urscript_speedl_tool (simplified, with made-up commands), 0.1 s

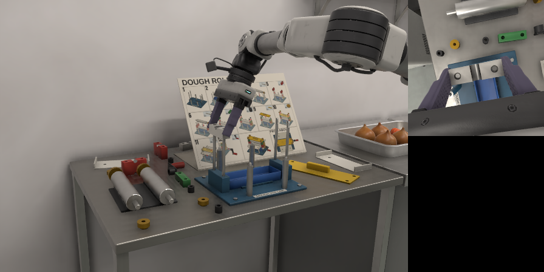R 40 229 969, -39 90 -20, -45 0 89, 71. Base. Camera 400, 0 25 97, 100 0 0

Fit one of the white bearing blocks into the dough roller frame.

speedl(in_tool([-0.028, 0.000, 0.055, 0.00, 0.00, 0.00]), a=5)
rq_move(113)
set_base([0.000, 0.000, 0.00])
